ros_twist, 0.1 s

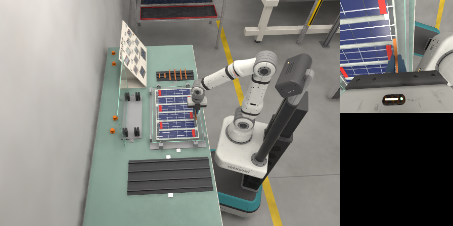R 345 -4 69, 1 -1 -100, -94 -35 0, 7. Base. Camera 203 972 1322, 18 -58 -79, -95 -30 0

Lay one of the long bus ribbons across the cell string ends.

twist: {linear: {x: -0.025, y: 0.070, z: -0.001}, angular: {x: 0.00, y: 0.00, z: 0.00}}
gripper: {position: 0.005}
cmd_vel: {linear: {x: 0.000, y: 0.000}, angular: {z: 0.00}}
